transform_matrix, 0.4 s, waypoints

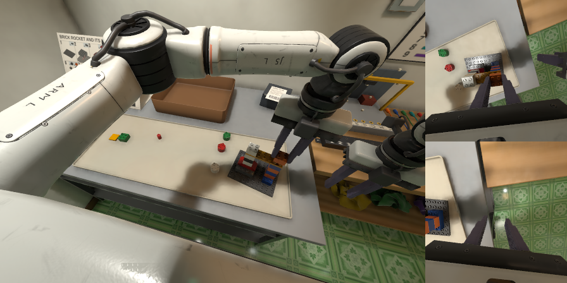R 398 -305 67, 0 0 -100, -28 -96 0, 48. L 414 -113 149, 0 0 -100, -23 -97 0, 30. Base. Head 14 52. Camera 143 19 499, 60 15 -78, 25 -97 0
right matrix: 0.960 -0.279 -0.002 0.398 -0.279 -0.960 0.001 -0.305 -0.002 0.000 -1.000 0.067; gripper: 0.048
left matrix: 0.973 -0.229 -0.003 0.414 -0.229 -0.973 0.005 -0.113 -0.004 -0.004 -1.000 0.149; gripper: 0.030
base: 0.000 0.000 0.000
head: 0.250 0.900

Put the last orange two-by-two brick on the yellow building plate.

right matrix: 0.960 -0.279 -0.002 0.398 -0.279 -0.960 0.001 -0.305 -0.002 -0.001 -1.000 0.067
left matrix: 0.973 -0.229 0.000 0.415 -0.229 -0.973 0.003 -0.112 -0.001 -0.003 -1.000 0.147; gripper: 0.000
